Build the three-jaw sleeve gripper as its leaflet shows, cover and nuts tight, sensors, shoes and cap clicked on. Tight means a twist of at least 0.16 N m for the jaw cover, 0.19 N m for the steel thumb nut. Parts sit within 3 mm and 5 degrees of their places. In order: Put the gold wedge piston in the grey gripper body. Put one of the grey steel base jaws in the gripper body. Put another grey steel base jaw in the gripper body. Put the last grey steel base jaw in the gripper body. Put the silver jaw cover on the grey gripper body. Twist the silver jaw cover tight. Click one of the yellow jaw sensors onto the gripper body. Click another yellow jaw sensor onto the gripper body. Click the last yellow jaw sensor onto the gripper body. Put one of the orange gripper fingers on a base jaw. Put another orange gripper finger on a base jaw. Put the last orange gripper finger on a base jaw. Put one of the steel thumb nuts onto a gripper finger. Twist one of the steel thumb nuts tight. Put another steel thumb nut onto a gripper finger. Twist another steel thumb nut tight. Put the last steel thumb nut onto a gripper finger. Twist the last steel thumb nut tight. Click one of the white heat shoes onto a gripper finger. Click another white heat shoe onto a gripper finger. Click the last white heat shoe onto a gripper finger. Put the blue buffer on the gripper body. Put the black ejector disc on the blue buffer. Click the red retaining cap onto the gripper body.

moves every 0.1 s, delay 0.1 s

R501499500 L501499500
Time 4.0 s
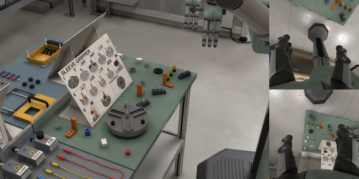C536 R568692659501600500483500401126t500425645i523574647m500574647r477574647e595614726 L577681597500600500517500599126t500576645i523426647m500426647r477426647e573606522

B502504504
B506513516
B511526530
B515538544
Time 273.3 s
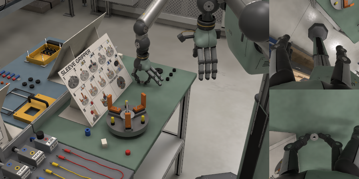C536 R507776647501600499597499474022t500480645i523602629m500519647r477602629e547655687 L556671522500600500486500599126t500576645i523426647m500426647r477426647e574596449

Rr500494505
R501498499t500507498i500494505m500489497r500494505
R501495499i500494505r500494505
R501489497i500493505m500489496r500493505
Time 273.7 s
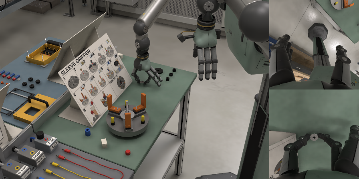C536 R507775646501600499597499474019t500480645i523596634m500517647r477596634e547655687 L556671522500600500486500599126t500576645i523426647m500426647r477426647e574596449

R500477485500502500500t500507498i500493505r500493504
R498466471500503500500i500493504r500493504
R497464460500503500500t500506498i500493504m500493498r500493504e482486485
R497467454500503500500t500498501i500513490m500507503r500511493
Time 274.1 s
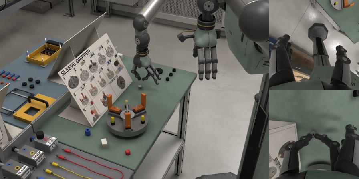C536 R507767640500600499596499472005t500486643i523589639m500508643r477589639e546652686 L556671522500600500486500599126t500576645i523426647m500426647r477426647e574596449

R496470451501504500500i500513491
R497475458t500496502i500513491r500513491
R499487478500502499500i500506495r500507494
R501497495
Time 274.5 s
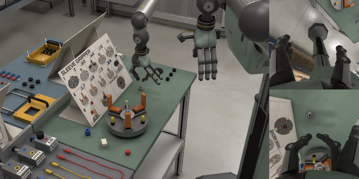C536 R505753620500600500595500468012t500484644i523601631m500514646r477600632e537647677 L556671521500600500486500599126t500576645i523426647m500426647r477426647e574596449

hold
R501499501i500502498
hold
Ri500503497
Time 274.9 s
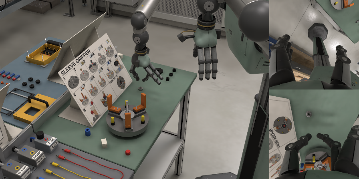C536 R505753620501600499594499467014t500484645i523600631m500515646r477602630e536647676 L556671522500600500486500599126t500576645i523426647m500426647r477426647e574596449

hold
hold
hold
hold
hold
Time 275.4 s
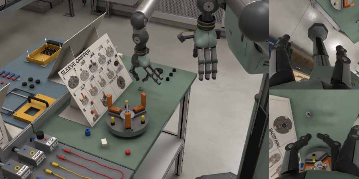C536 R505753620501600500594499467014t500483645i523601631m500515646r477602630e536647676 L556671522500600500486500599126t500576645i523426647m500426647r477426647e574596449

hold
hold
R501499500
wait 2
R502501502498509501500t500497500m500503500
R502503505496519502500t500494500m500506500
R502506507495526503500t500491500m500509500
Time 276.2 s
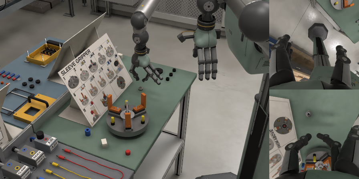C536 R505753621501600498592499462015t500483645i523601631m500515646r477602629e537648678 L556671522500600500486500599126t500576645i523426647m500426647r477426647e574596449

R502507508494532505500t500490500m500509500
R502508509494534506500t500493500
R502507509495534506500
R502507508496534507500e514506511
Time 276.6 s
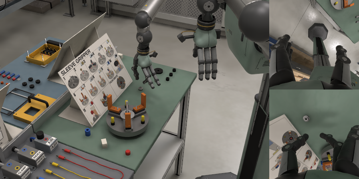C536 R505757624492599492566499425033t500474645i523601631m500525646r477602629e545652685 L556671522500600500486500599126t500576645i523426647m500426647r477426647e574596449

R502508508497535508500e511506508
R503508508498535508500e506506503
R503508508499534508500
R502508507500534509500
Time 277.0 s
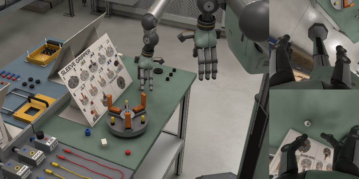C536 R505760628478598495519500402036t500472645i523601631m500526646r477602629e550654689 L556671522500600500486500599126t500576645i523426647m500426647r477426647e574596449

R502508507501534508500
R502508506502535508500
R501507506503534508500e477511478
R501506504503528507500e477510475
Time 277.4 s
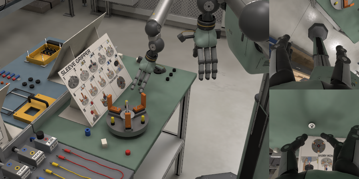C536 R505764632469594511467500405036t500472645i523601631m500526646r477602629e547659686 L556671522500600500486500599126t500576645i523426647m500426647r477426647e574596449

R501504503503521505500e481509478
R501505502502512502500e488507485
R501505501
R501504501
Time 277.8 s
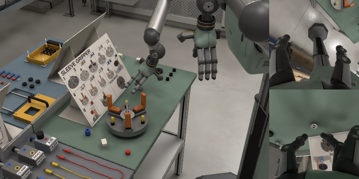C536 R505767634468591525439500421036t500472645i523601631m500526646r477602629e539662678 L556671522500600500486500599126t500576645i523426647m500426647r477426647e574596449

hold
hold
hold
hold
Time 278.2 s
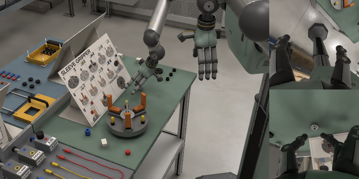C536 R505768634468591525439500421036t500472645i523601631m500526646r477602629e539663677 L556671522500600500486500599126t500576645i523426647m500426647r477426647e574596449

hold
hold
R502506498500500501500
R503513497500499501500
R502515498500499501500
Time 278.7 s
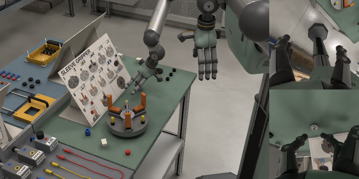C536 R505769634468591525439500421036t500472645i523601631m500526646r477602629e539664677 L556671522500600500486500599126t500576645i523426647m500426647r477426647e574596449

R501513499
R501510500
R501507500t500502500i500502498m500499500
R502504499t500505500m500496500
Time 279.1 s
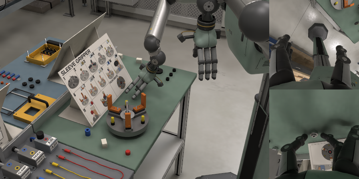C536 R505776633467591525439500421036t500472645i523601631m500526646r477602629e539667676 L556671522500600500486500599126t500576645i523426647m500426647r477426647e574596449

R502502499499501500500t500509500m500492500
R501502499499501500500t500511500m500490500
R501503498499500500500t500505499i500502498m500496499r500499500
Rt500510497i500499500m500489496r500497502
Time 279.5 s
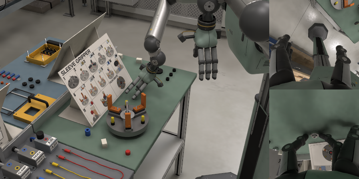C536 R506776634467591526439500421027t500475645i523600632m500520646r477602629e539667676 L556671522500600500486500599126t500576645i523426647m500426647r477426647e574596449

Rt500516495i500497503m500483493r500494505
Rt500517495i500495504m500484494r500494505
Ri500495504m500488496r500495504
R500502497i500495504r500496503
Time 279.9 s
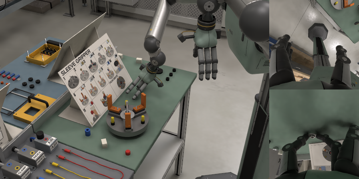C536 R506776634467591526439501421019t500476645i523596635m500512644r477594636e539667676 L556671522500600500486500599126t500576645i523426647m500426647r477426647e574596449

R500498497i500496503
R501494498498500500500i500497502m500488495r500497502
R503490500494501494500t500512496i500497502m500488495
R506487500489502487500t500506498m500493497
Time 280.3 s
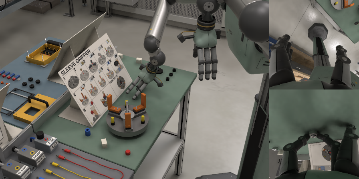C536 R505776633467591525439500421018t500479645i523591639m500515645r477591639e539667676 L556671522500600500486500599126t500576645i523426647m500426647r477426647e574596449

R509488501484502482500t500504499m500495498
R510491502479503478500t500505499m500493497e517485520
R509494502475504477500t500507498m500490496e516488517
R507495501473504477500t500508498i500501499m500488496
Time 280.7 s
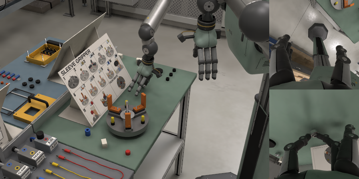C536 R509771633493600504436498423014t500482644i523589640m500514645r477589640e546661685 L556671522500600500486500599126t500576645i523426647m500426647r477426647e574596449

R508496502472505478500t500509497m500487495r500501499
R509498502471506479500t500510497i500500499m500485494
R509499502471508481500t500511496i500497502m500483493r500499500
R510500502472510482500t500509497i500495503m500489496r500496502
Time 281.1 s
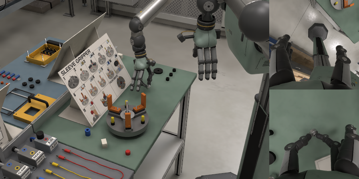C536 R513770633523590463429490430004t500486643i523589640m500508643r477589640e550661688 L556671522500600500486500599126t500576645i523426647m500426647r477426647e574596449

R510502501473511484500t500494503i500513491m500512506r500511492
R510504500475511486500i500512491m500512505r500513491
R508503499484507491500i500511492r500512491
R504500499494503497500t500497501i500507494r500507494
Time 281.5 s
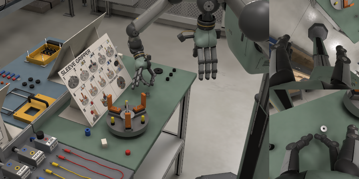C536 R517770633533560428416484448006t500486644i523595635m500510645r477596635e549670684 L556671522500600500486500599126t500576645i523426647m500426647r477426647e574596449

Rr500503497
Rr500503497
hold
Rr500503497
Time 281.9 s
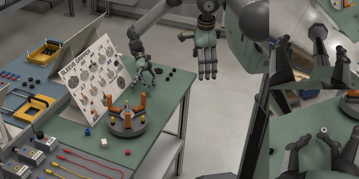C536 R517770633533555423415483451013t500484645i523602630m500515646r477600631e549672683 L556671522500600500486500599126t500576645i523426647m500426647r477426647e574596449

hold
hold
hold
hold
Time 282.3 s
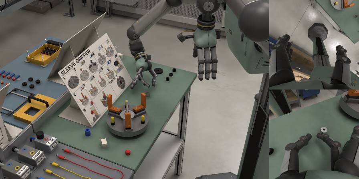C536 R517770633533555424415483451013t500483645i523602629m500515646r477600631e549672683 L556671522500600500486500599126t500576645i523426647m500426647r477426647e574596449

R501498498501499501500
R500492496504498503500
R499486494509496505500
R500485491514493507500
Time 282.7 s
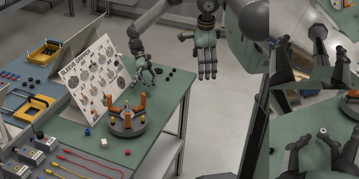C536 R517768632533559427416483448013t500483645i523602629m500515646r477600631e549671685 L556671522500600500486500599126t500576645i523426647m500426647r477426647e574596449

R499486488517492510500t500498500m500502500
R499489488518491511500t500494500m500506500
R498491488518491511500t500491500m500509500
R498493487518491512500t500490500m500510500
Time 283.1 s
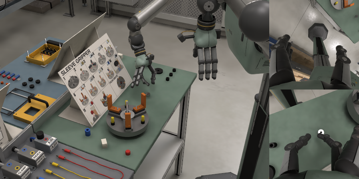C536 R516764628531580448426486434020t500481645i523602629m500518646r477600631e552663689 L556671522500600500486500599126t500576645i523426647m500426647r477426647e574596449

R499495487517490512500
R500497488517490512500
R500498488517491513500
R500500488517491513500
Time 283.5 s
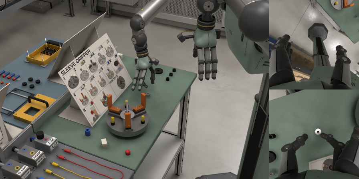C536 R515763624520595475438492422036t500473645i523602629m500526646r477600631e549660687 L556671522500600500486500599126t500576645i523426647m500426647r477426647e574596449

R499502488516491514500e480499482
R499506490512492512500
R500508493508494508500
R502509497505497504500
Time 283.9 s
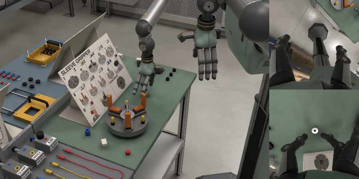C536 R514765620505600495448498415037t500472645i523602629m500526646r477600631e542660681 L556671522500600500486500599126t500576645i523426647m500426647r477426647e574596449

R501508499
hold
R501501500
hold
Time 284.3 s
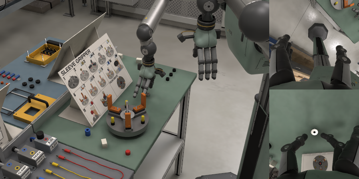C536 R514768620501600499450500413037t500472645i523602629m500526646r477600631e540662679 L556671522500600500486500599126t500576645i523426647m500426647r477426647e574596449

hold
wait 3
R501505500499500501500
R501510500
R501512500499499501500
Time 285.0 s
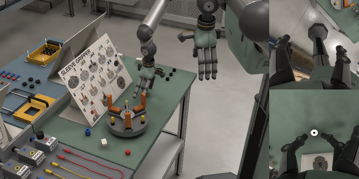C536 R514770620501600498450499413037t500472645i523602629m500527646r477600631e540662679 L556671522500600500486500599126t500576645i523426647m500426647r477426647e574596449

R501511499
R501509500500500500500
R501506500t500502500m500499500r500503498
R501503500500501500500t500505500m500495500
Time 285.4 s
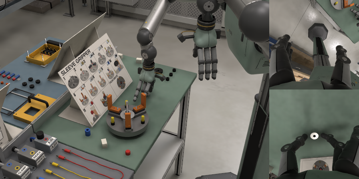C536 R514775620500600498451498413037t500472645i523602629m500526646r477600631e540665678 L556671522500600500486500599126t500576645i523426647m500426647r477426647e574596449

R501501499t500509500m500492500
R501500499t500505500m500490500
R501500500500499500500t500505500m500496500
Rt500505500m500495500
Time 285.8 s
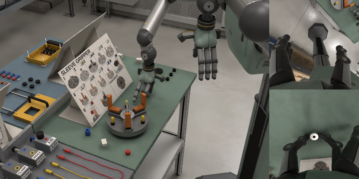C536 R514775619500600498450498413023t500478645i523602629m500519647r477602629e540665678 L556671522500600500486500599126t500576645i523426647m500426647r477426647e574596449

Rt500504499i500499501m500496499r500499501
Rt500506498i500494505m500490497r500494505
Rt500507497m500488495
Rt500509497i500494505m500486495r500494505
Ri500494505r500494505
